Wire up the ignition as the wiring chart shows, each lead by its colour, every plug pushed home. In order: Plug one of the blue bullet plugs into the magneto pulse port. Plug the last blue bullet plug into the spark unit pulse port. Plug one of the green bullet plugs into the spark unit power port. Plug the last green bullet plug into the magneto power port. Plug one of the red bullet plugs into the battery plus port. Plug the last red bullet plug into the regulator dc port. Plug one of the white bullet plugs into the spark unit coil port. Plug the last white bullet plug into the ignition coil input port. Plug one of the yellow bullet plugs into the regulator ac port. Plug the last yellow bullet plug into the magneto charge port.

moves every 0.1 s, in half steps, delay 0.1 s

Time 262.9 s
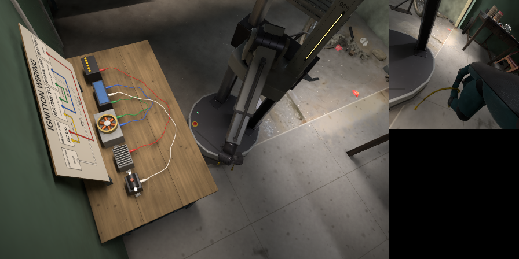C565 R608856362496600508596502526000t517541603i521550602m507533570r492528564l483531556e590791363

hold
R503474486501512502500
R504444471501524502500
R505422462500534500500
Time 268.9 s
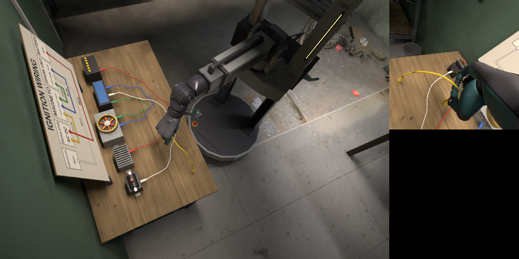C565 R504744350508600502444506417000t517541603i521550602m507533570r492528564l483531556e534695385

R449544547503478501500
R452542542503480501500
R457540538501482502500
R462536534501482502500
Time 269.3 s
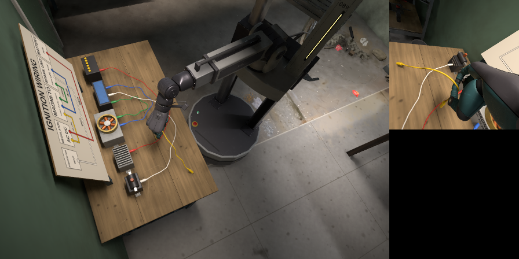C565 R493753360507600504457507410000t517541603i521550602m507533570r492528564l483531556e522702393

R465532531501484502500
R468528527503486501500
R474524523503488501500
R485516512
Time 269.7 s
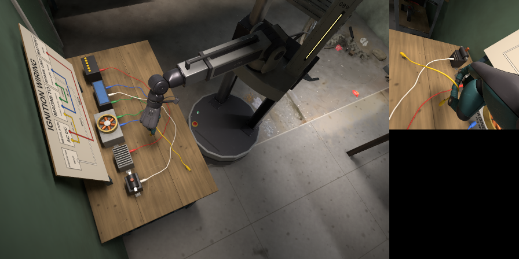C565 R486759367505600506468507406000t517541603i521550602m507533570r492528564l483531556e513707399

R494508502500498500500
hold
hold
hold
